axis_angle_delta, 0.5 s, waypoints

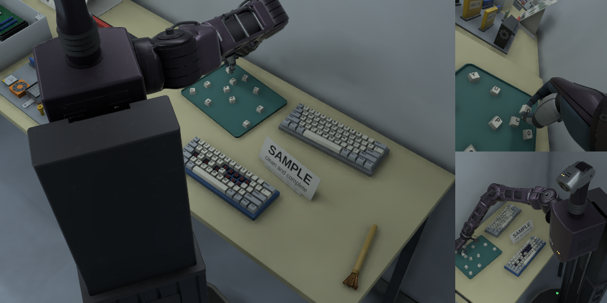R 506 -405 61, 0 -1 -100, 99 15 0, 4, tips 13 27 105, 13 50 105, 5 37 55, -8 33 50, -18 33 45. Base. Camera -781 -10 1260, 62 -18 -76, -31 -95 -2

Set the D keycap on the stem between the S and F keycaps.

position: -14.1 7.9 1.1; rotation: 0.00 0.00 1.00 52.3; gripper: 0.0; thumb: 0.1 0.8 -0.2; index: 0.1 -0.7 -0.2; middle: 0.0 0.0 -0.1; ring: 0.0 0.1 -0.1; little: 0.0 0.1 0.0
base: 0.0 0.0 0.0
